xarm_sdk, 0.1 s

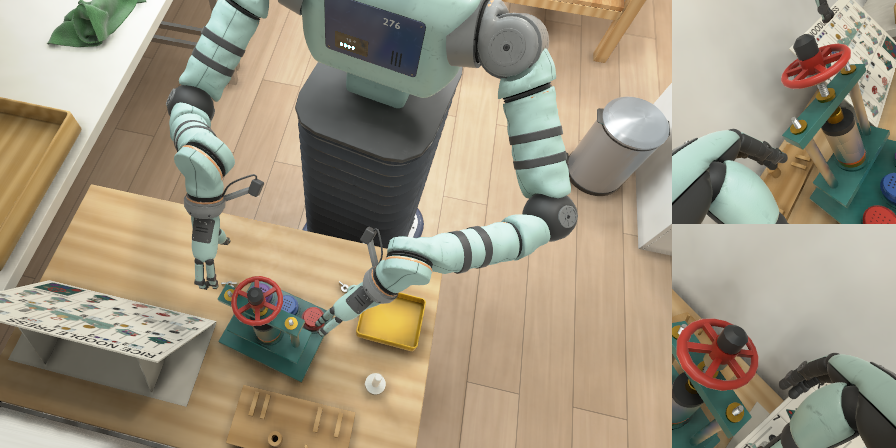R 527 -98 316, -1 4 -100, 98 19 -1, 74, tips 13 -5 105, 20 81 105, 5 82 105. L 494 125 237, -9 -24 -97, -93 36 0, 81, tips 13 10 103, 20 -86 105, 5 -90 106. Base. Camera 768 227 1164, -42 -17 -89, -41 91 1
right.set_servo_cartesian([527.1, -98.4, 315.5, -179.7, -2.4, 100.9])
right.set_gripper_position(779)
right.move_thumb(12.6, -4.7, 104.6)
right.move_index(20.1, 81.3, 105.4)
right.move_middle(5.2, 82.2, 105.3)
left.set_servo_cartesian([494.5, 125.0, 237.4, -179.8, -15.1, -110.9])
left.set_gripper_position(850)
left.move_thumb(13.0, 10.3, 103.2)
left.move_index(19.9, -85.5, 105.5)
left.move_middle(5.4, -89.8, 105.5)
base.move(0.0, 0.0, 0.0)

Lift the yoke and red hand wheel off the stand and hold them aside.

right.set_servo_cartesian([542.8, -55.1, 318.8, -180.1, 0.1, 99.4])
right.set_gripper_position(705)
right.move_thumb(12.6, -1.7, 104.6)
right.move_index(20.1, 76.3, 105.4)
right.move_middle(5.2, 77.2, 105.3)
left.set_servo_cartesian([494.4, 125.3, 237.4, -179.8, -15.1, -111.0])
left.move_thumb(13.1, 9.7, 103.5)
left.move_index(19.9, -88.6, 104.3)
left.move_middle(5.3, -89.1, 105.3)
